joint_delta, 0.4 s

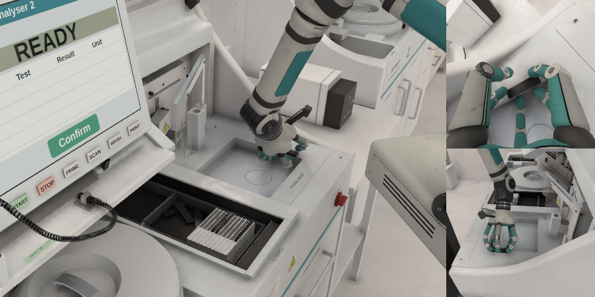R joints -38 58 100 -75 47 -31, 588 187 48, 50 -50 -71, -50 50 -71, 54, tips 0 -35 146, 33 -11 147, 21 28 147, -21 28 146, -33 -11 146. Torso joints 878. Camera -553 695 792, 82 -24 -52, -26 -96 4

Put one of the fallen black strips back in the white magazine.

R500500500500500500490t500505500i494503500m496495500r503496500l505501500
